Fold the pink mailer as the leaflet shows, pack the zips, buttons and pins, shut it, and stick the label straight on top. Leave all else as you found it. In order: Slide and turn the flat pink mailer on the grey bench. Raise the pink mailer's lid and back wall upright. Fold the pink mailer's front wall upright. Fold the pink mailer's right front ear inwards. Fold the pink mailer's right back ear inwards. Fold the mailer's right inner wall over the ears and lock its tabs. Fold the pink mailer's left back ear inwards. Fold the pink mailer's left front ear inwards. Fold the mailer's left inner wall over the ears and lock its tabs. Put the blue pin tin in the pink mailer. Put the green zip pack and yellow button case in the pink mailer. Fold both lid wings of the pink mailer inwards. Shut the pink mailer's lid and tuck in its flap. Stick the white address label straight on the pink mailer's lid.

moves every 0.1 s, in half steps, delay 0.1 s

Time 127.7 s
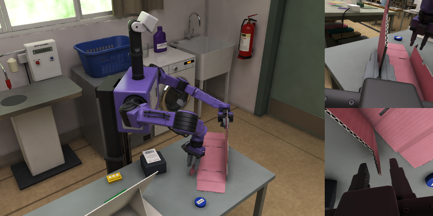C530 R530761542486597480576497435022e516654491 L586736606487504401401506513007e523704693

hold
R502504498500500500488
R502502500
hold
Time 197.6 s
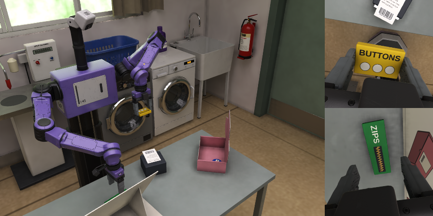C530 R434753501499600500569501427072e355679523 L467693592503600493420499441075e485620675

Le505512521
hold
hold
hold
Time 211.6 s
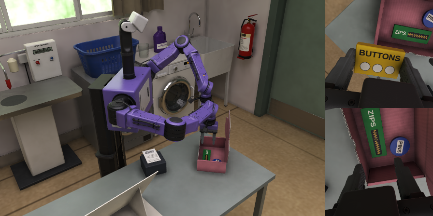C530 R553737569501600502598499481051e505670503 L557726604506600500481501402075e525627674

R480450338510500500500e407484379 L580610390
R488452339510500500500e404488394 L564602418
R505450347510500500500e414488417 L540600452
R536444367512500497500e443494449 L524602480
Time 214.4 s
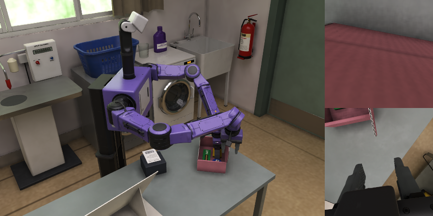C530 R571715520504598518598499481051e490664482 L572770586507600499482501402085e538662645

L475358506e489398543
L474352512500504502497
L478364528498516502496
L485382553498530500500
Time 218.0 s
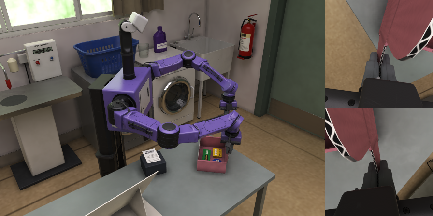C530 R575729537502598519598502481006e498670491 L587729609497598481400499507007e534653679

R498500500502502500500
R494500501502514498500 L496500501500496500500
R486500503501532496500 L494500499500488498500
R479502507501554496500 L484500500499466496500
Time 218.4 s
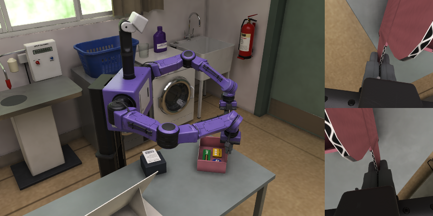C530 R574729537504598518597500475006e497669490 L587729609498598481400499505006e533653680

R472502510501570494500e472486467 L475502497499442494500
R467502516503584493500e470484468 L466502495496422493500e482464522
R466504522502592491500e473482471 L461504492496410491500e481456517
R467504526504598489500e479478480 L458504487494402491500e484450502
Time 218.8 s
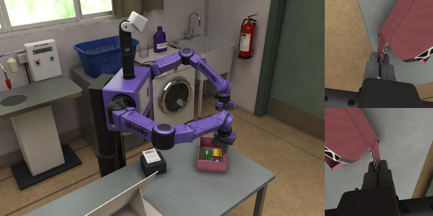C530 R570729539514598515582497443006e493667486 L583729609508598481403503475006e532649682

R470506529506600488500e487478489 L459506483492400490500e486442485
R471508533507600486500e495478497 L460508478490400490500e491440467
R473508535508598482500e503480503 L462508476487402487500e491438453
R473512537511592477500e508484508 L462512476484406483500e493440442
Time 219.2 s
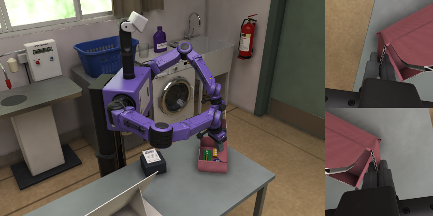C530 R565730543527596505539494408006e490664483 L577730607524596485431506428006e529640682

R475514534512586471500e510488510 L462514478481414478500e494446436
R473518533511572465500e508498510 L463520482477428472500e496458437
R471524527509558459500 L462524486478442466500e501476442
R470530521505540450500 L461532492478458458500e512502452
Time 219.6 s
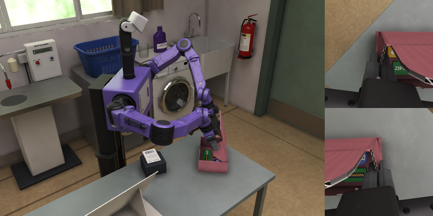C530 R560733549545589493489497401006e492662485 L570733603546589491475503403006e528630670

R467536518502526444500 L460538497479474451500
R468538513497512443500 L465540500482488449500
R472536510494502448500 L469538501485498452500
R481524506496498464500 L480528500491502467500
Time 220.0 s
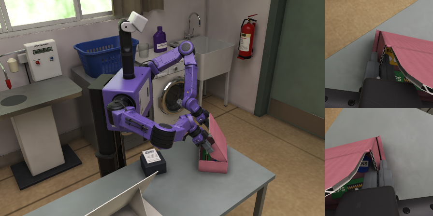C530 R556738551565575486478501402006e492666485 L565738603567574490486500401006e530634665

L487516499
hold
L498502498500502498500
R500498502500500498500 L498502498
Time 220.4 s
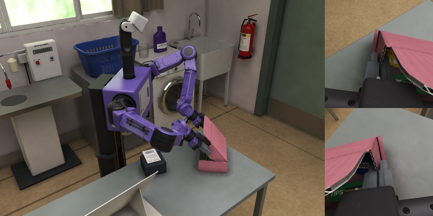C530 R554741551574566486479502402006e492670485 L564741603574566487485498401006e533639662

R500498502
hold
hold
R500498502500500500514
hold
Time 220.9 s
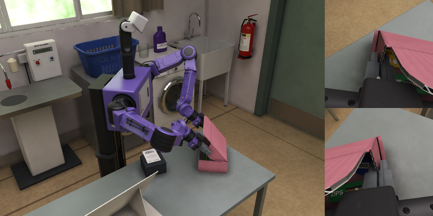C530 R554741551574566486479502402006e492670485 L563741603575565487485498401006e533639662

hold
hold
R496494501
R470472505
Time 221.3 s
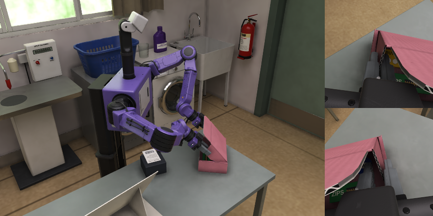C530 R554741552574566486479502402020e493670485 L563741603574565487484498401006e533639662

R448450506498496502500
R451450484491472516500e448456452
R470462458482448531500e417440431
R488468439474428541500e397438425
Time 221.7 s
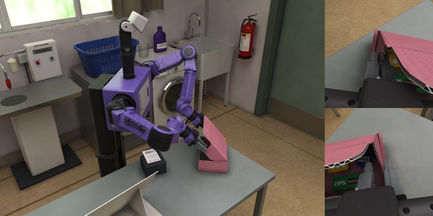C530 R547734551572569489486499401020e490667483 L563741603574565487484498401006e533639662

R495464440470418542500
R493446459463418535500
R489428478454418525500
R482408502443420511500
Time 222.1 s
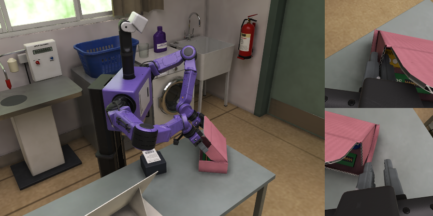C530 R546728542557582503530483406020e475657472 L563741603574565487484498401006e533639662

R479396523437422502525
R482402549431424495500e529424539
R489418570428424492500e555426563
R502448598432428491500e584430592
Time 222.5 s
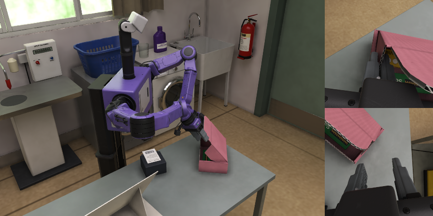C530 R543711548556583498568453443045e476643477 L563741603574565487484498401006e533639662

R513472620439436491500e603436618
R519492639452450495500e609450639
R520502643467464497500e598466644
R514504610481480498500e565482608
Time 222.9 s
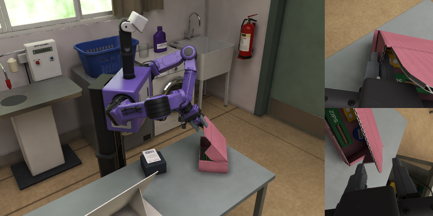C530 R545708568560579491578439482045e492634497 L563741603574565487484498401006e533639662

hold
R503500524498496498500
hold
hold
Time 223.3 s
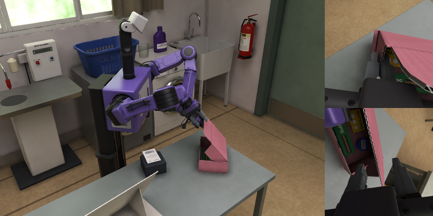C530 R546708575561579490578438488045e497633505 L563741603574565487484498401006e533639662

hold
hold
hold
Le504512516
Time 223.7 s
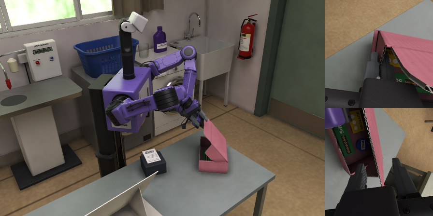C530 R546708576561579491578438488045e497633505 L563741603574565487484498401006e533639662

Le508534535
Le510554555
L500500500e509568566
Le505562558
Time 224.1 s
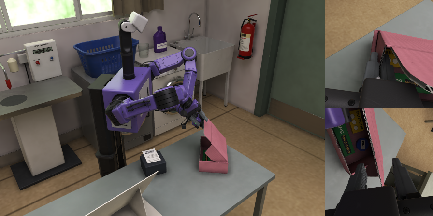C530 R546708575561579491578438488045e497633505 L563741603575565487484498401006e534643666

hold
hold
hold
hold
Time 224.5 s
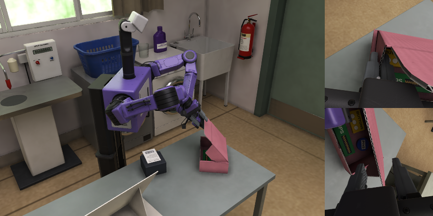C530 R546708575561579491578438488045e497633505 L563741603574566487484498401006e535651673

hold
R512516499500500500495
R524532497
R536544496
R540548495e519536502
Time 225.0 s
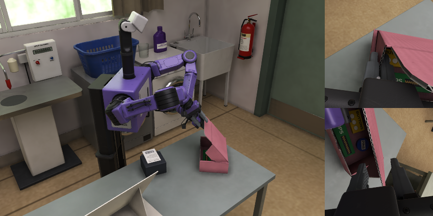C530 R548710575561579491578438488040e498634505 L563741603574566487484498401006e535651674

R540550495e521542501
R538548496
R526534496
R516520496500498500460
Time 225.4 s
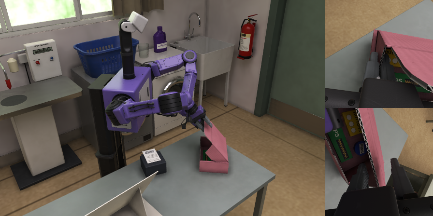C530 R555719574561579491578439488040e501641506 L563741603574566487484498401006e535651674

R506506499
hold
hold
L500502500500500500514
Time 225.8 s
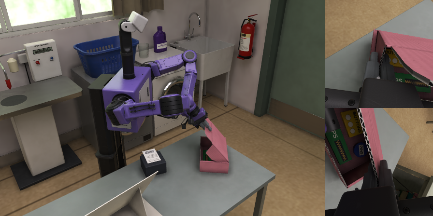C530 R556720574561579491578439489006e502642506 L563741603574566487484498401006e535651674

hold
hold
hold
L494494501
L470472505
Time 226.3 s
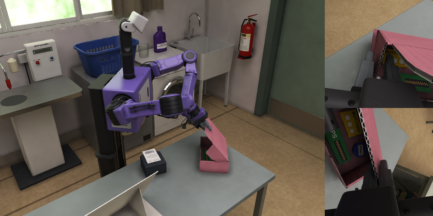C530 R556720574561579491578438489006e502641506 L563741603574566487484498401020e535651673

L448450514502504502500
L456448532515526513500e461448570
L480458550528550526500e435434605
L508474554537568537500e423424603
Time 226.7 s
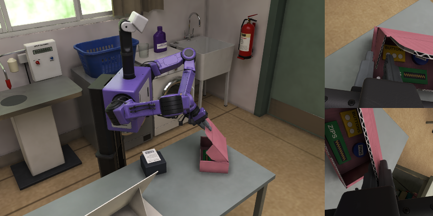C530 R556720574561579491578438489006e502641506 L558735605573567486481500402020e533647677

L523480546536576541500e425414568
L539486528532576540500e445418519
L553488509526570535500
L565492496522564532500
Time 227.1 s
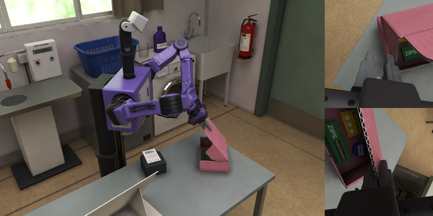C530 R556720574561579491578438489006e502641506 L560733614549585479445511417020e522634690

L578494484519564531500
L589500476520568532500
R500502500 L593508465516572533480
L588522443504576528500
